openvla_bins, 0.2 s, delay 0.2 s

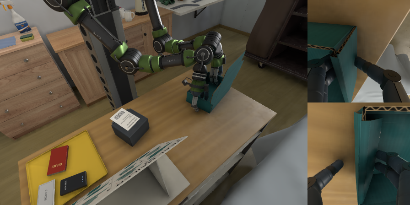R 230 7 777, 27 70 67, 59 -67 46, 57, tips 0 -37 145, 12 38 147, -12 36 146. L 362 -124 897, 16 87 47, 72 -42 54, 2, tips 0 -1 140, 12 -21 146, -12 -20 146. Base. Camera 1430, -8 -69 -72

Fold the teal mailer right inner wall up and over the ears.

128 128 128 128 128 128 80 128 142 129 128 130 128 128 118 130 128 128 128 128 128 128 0 128 128 128 128 128 128 128 128 128 128 128 128
